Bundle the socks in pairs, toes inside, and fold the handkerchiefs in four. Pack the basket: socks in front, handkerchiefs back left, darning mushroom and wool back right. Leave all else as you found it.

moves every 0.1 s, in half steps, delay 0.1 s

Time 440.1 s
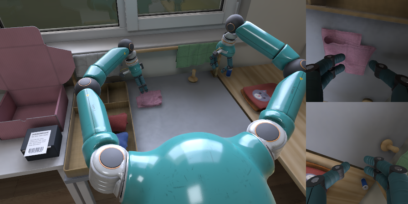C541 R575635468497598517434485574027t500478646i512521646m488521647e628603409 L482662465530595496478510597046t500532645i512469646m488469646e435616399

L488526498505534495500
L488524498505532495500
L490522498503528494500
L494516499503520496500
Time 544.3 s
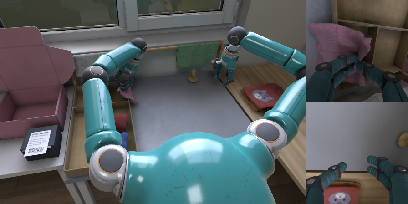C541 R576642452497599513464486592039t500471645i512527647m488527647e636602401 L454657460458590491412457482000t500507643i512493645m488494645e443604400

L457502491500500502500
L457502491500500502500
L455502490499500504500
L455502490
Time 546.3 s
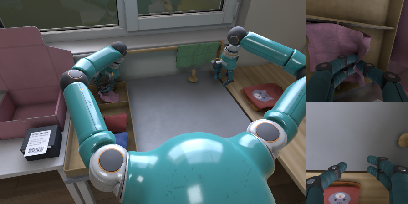C541 R576642452497599513464486592039t500471645i512527647m488527647e636602401 L431658456454588491413453483000t500507643i512493645m488494645e427603393

L478512496
L474514496500500502500
L472514495
L474514498500500502500
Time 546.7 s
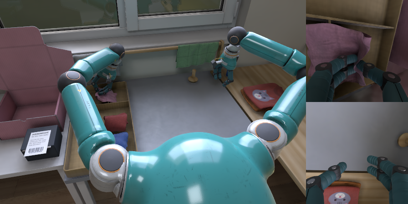C541 R576642452497599513464486592039t500471645i512527647m488527647e636602401 L427660455453588490414452483000t500507643i512493645m488494645e425604392

L474514498
L474514496500500502500
L474514496
L476514498500500502500
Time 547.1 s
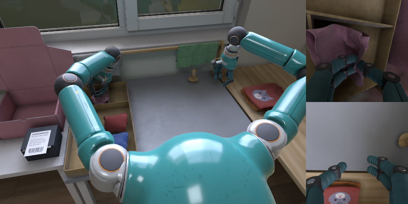C541 R576642452497599513464486592039t500471645i512527647m488527647e636602401 L421663454452587490415451483000t500507643i512493645m488494645e422606391

L474514496
L474514496
L474514496
L476514496
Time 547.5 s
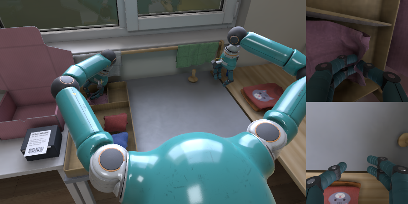C541 R576642452497599513464486592039t500471645i512527647m488527647e636602401 L416666454451587490415450483000t500507643i512493645m488494645e420607389

L475514494
L475514494
L474514496
L474512496e493498495
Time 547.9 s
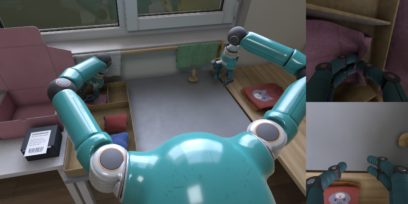C541 R576642452497599513464486592039t500471645i512527647m488527647e636602401 L411669453451587490415450483000t500507643i512493645m488494645e417609388

L477508494
L485504495
L492504499
hold
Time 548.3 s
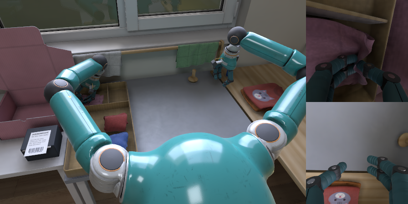C541 R576642452497599513464486592039t500471645i512527647m488527647e636603401 L406671452451587490415450483000t500507643i512493645m488494645e415609386

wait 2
L498500500t500494498i500505498m500504498
L500498500t500501500i500500499m500499500
L500496500t500507502i500494501m500492501
L500496500t500509503i500493502m500491502
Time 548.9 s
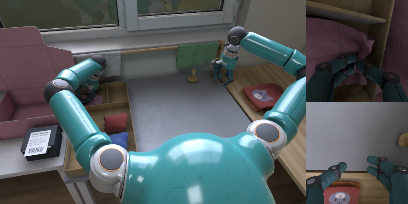C541 R576642452497599513464486592039t500471645i512527647m488527647e636603401 L405671452451587490415450483000t500507643i512492645m488494645e415609386

L500496500t500512502i500489502m500488502
L500494500t500507501i500494501m500493501
L500492500t500505500i500492501m500492501
L500488500i500494501m500493501
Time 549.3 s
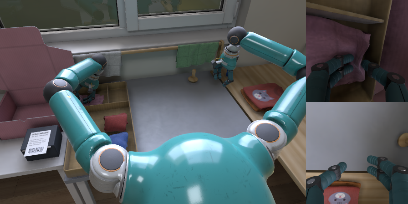C541 R576642452497599513464486592039t500471645i512527647m488527647e636603401 L405670452451587490415450483017t500518645i512485646m488485646e415608386

L504476501i500497500m500496500
L506470501m500499500
L504478501i500501500m500501500
Lm500502500
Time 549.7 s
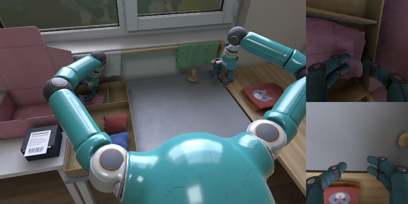C541 R576642452497599513464486592039t500471645i512527647m488527647e636603401 L406665452451587490415450483024t500520645i512480647m488479647e415606386

hold
Lm500501500
L502498500t500504500i500496500m500496500
L504488501500500498500t500509500i500492500m500491500
L510476500501500494500i500492500m500492500
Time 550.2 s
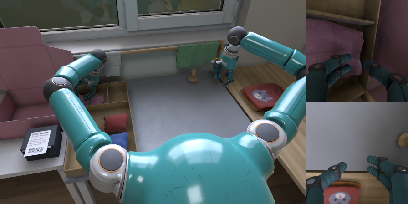C541 R576642452497599513464486592039t500471645i512527647m488527647e636603401 L406664452451587490415450483023t500521645i512480647m488480647e415606386

L514464498502500490500
L516458499502500488500i500497500m500497500
L521458497502500486500t500510500i500490500m500490500
L525460494503500482500t500513500i500486500m500486500
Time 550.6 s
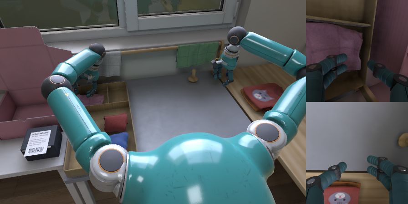C541 R576642452497599513464486592039t500471645i512527647m488527647e636603401 L409657452457590491412456482039t500529645i512473647m488473647e415603384

L530464493504500478500m500488500
L532468491506500477500
L534468491506500477500
L532468491504500476500
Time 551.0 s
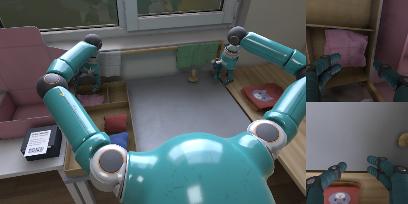C541 R576642452497599513464486592039t500471645i512527647m488527647e636603401 L416649450471596494406470481064t500541645i512460647m488460647e413600381

L526474492503500480500t500501500
L519482495502500486500
L511490498501500492500
hold
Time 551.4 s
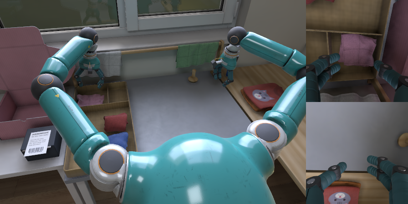C541 R576642452497599513464486592039t500471645i512527647m488527647e636603401 L422644449485599497403485481066t500542645i512459647m488459647e411598379

L500500500
hold
hold
R481490505504502501500t500505500i500495500m500495500 L500488498502504498500t500495500i500505500m500505500
R460478508506504501500 L503472496506510499500
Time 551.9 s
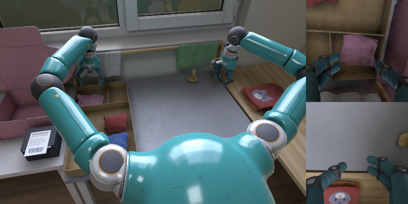C541 R575642453497599514465486592039t500471645i512527647m488527647e636603401 L422643448486599497403486481066t500542645i512459647m488459647e411598379

R444468509508504501500i500495500m500495500 L503458494510514500500t500495500m500505500
R435464511510504504500t500501500i500499500m500499500 L503452494512514500500t500495500i500505500m500505500
R431462513512504504500t500505499i500496499m500496499 L501452494512516498500t500495500i500505500m500505500
R429462512512504504500t500502500i500498500m500498500 L503454494512518498500t500492500i500509500m500509500
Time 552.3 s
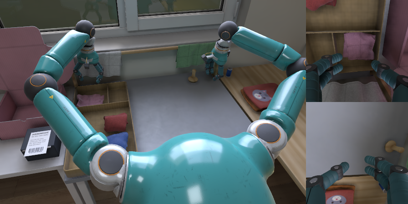C541 R563635455495598520468480592030t500476645i512523647m488523647e629601407 L423634447487599506401488490054t500536645i512465647m488465647e409595375

R429462512512504504500t500507498i500494498m500494498e449476526 L503456496512516500500t500488500i500512500m500512500
R431462513512506504500t500499500i500501500m500501500e448472522 L502460498510516502500t500498500i500502500m500502500
R431462511512504504500t500499501i500501501m500501501 L500464500510518504500t500494499i500505499m500505499
R431462513510504504500i500502501m500502501 L500468502510518504500t500495500i500505500m500505500
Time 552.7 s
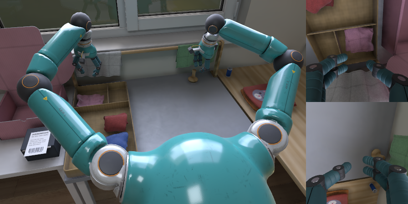C541 R547626458494596528472471592023t500480644i512520646m488520646e617596413 L424625447488598516401488502038t500528646i512473647m488473647e407592371

R431462513512504504500 L500470502510518504500t500494499i500506499m500505499
R431462513512504504500 L500470502510518504500t500498500i500503500m500502500
R431460513512506504500 L500470502510518504500t500497499i500503499m500503499
R429460512512506504500 L499470504510520504500t500493498i500506499m500506499
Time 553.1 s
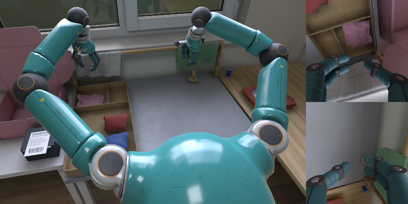C541 R532618461493593536476464590026t500478646i512521647m488521647e605592417 L423618448488596525402484515028t500523645i512478646m488478646e406591368

R431462511512504504500 L499470504510520504500t500499500i500501500m500501500
R431462511512504504500e437474500 L502468502510518504500t500495499i500504499m500504499e498488486
R431462513512504504500e434472495 L502468502510518504500t500504502i500498501m500498501
R433464513512504504500 L500470502510518504500
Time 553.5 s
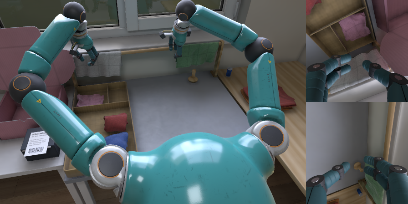C541 R517609463492590543480456588026t500478646i512521647m488521647e590587418 L424611449490594534406480527020t500518644i512481646m488481646e405589366

R444470509510504504500 L498476502508514501500
R460478508508502501500 L500482502506510501500
R479488505 L502490502504506501500
hold
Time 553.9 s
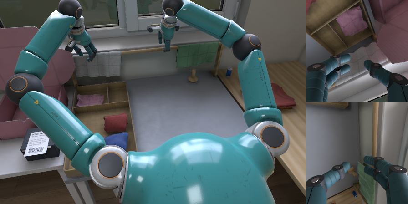C541 R506603465491587549483450585026t500478646i512521647m488521647e578583417 L424606449492592540409477535026t500522646i512479647m488479647e405588364

R500500500 L500500500
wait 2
L502500500
L504500501 B500502500
L506500501 B500503500
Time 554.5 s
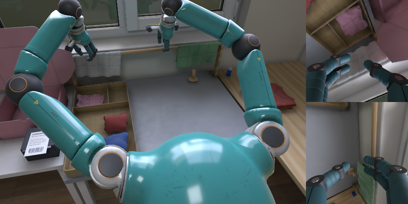C541 R506603465491587549483450585026t500478646i512521647m488521647e577583417 L424606449492591540409477535026t500522646i512479647m488479647e405588364

L506502501 B500504500
R500500500 L510500502 B500505500
L515500505 B500507500
L515500505 B500508500
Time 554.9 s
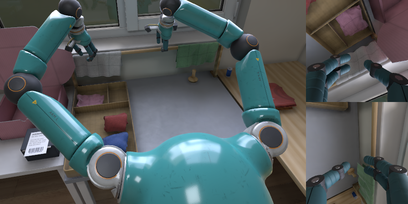C541 R504603465491587549483450585026t500478646i512521647m488521647e575583416 L424606449492591540409477535026t500522646i512479647m488479647e404588364

L516500503 B500509500
L518500503 B500510500
L522500504 B500510500
L523500506 B500511500
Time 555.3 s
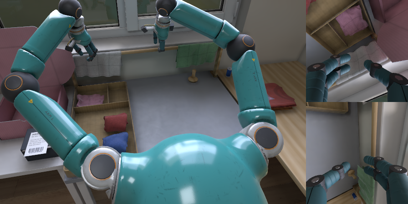C541 R500603464491587549483450585026t500478646i512521647m488521647e571583416 L424606449492591540409477535026t500522646i512479647m488479647e401587365

L525500506 B500512500
L526500504 B500513500
L528500505 B500514500
L529500507 B500515500
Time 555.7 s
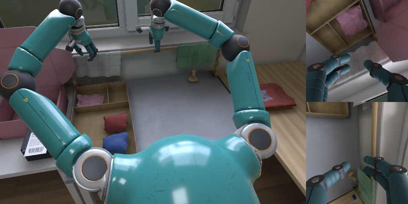C541 R495603463491587549483450585026t500478646i512521647m488521647e566583415 L424606449492591540409477535026t500522646i512479647m488479647e398587366

L529500507 B500516500
L532500505 B500516500
L532500505 B500516500
L533500508 B500516500
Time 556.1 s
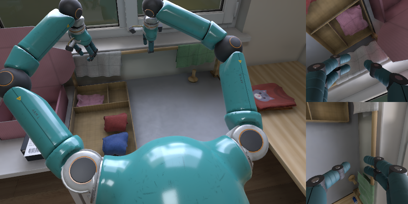C541 R488603462491587549483450585026t500478646i512521647m488521647e560583413 L424606449492591540409477535026t500522646i512479647m488479647e395586368

L533500508 B500517500
L533500508 B500517500
L533500508 B500517500
L533500508e519488509 B500517500
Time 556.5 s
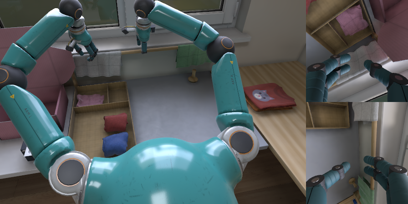C541 R481603460491587549483450585026t500478646i512521647m488521647e552583412 L424606449492591540409477535026t500522646i512479647m488479647e391585370

L534500506 B500517500
L532500505 B500516500
L533500508 B500516500
L533500508 B500516500
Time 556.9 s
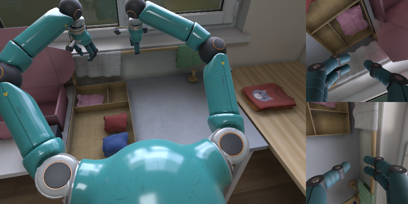C541 R474603459491587549483450585026t500478646i512521647m488521647e545583410 L424606449492591540409477535026t500522646i512479647m488479647e388583371

L532500505 B500516500
L530500505 B500515500
L529500507 B500514500
L527500507 B500514500
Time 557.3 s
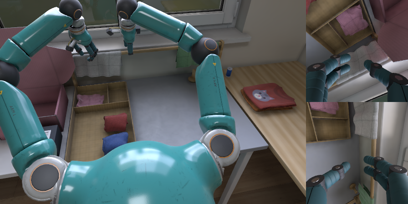C541 R467603458491587549483450585026t500478646i512521647m488521647e538583409 L424606449492591540409477535026t500522646i512479647m488479647e386582372

L525500506 B500513500
L524500504 B500512500
L524500504 B500512500
L522500504 B500511500
